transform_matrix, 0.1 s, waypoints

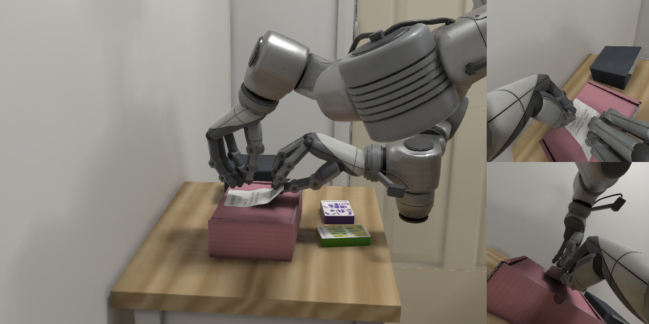R 512 -161 97, 77 -17 -62, 60 -13 79, 0, tips 18 44 134, 25 55 135, 7 57 135, -11 52 130. L 576 -170 110, -14 -4 -99, -79 61 9, 0, tips 18 -44 133, 25 -55 135, 7 -54 135, -11 -55 131. Camera 645 935 449, -6 -96 -27, -100 6 0
right matrix: 0.219 0.601 0.769 0.512 0.976 -0.135 -0.173 -0.161 -0.001 0.788 -0.616 0.097; gripper: 0.000; thumb: 0.018 0.044 0.134; index: 0.025 0.055 0.135; middle: 0.007 0.057 0.135; ring: -0.011 0.052 0.130
left matrix: -0.598 -0.789 -0.144 0.576 -0.793 0.608 -0.041 -0.170 0.120 0.090 -0.989 0.110; gripper: 0.000; thumb: 0.018 -0.044 0.133; index: 0.025 -0.055 0.135; middle: 0.007 -0.054 0.135; ring: -0.011 -0.055 0.131

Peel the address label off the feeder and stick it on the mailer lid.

right matrix: 0.219 0.601 0.768 0.512 0.976 -0.134 -0.173 -0.161 -0.001 0.788 -0.616 0.098; thumb: 0.013 0.057 0.129; index: 0.023 0.048 0.132; middle: 0.006 0.053 0.132
left matrix: -0.595 -0.791 -0.141 0.576 -0.794 0.606 -0.050 -0.176 0.125 0.082 -0.989 0.099; thumb: 0.018 -0.047 0.133; index: 0.025 -0.053 0.135
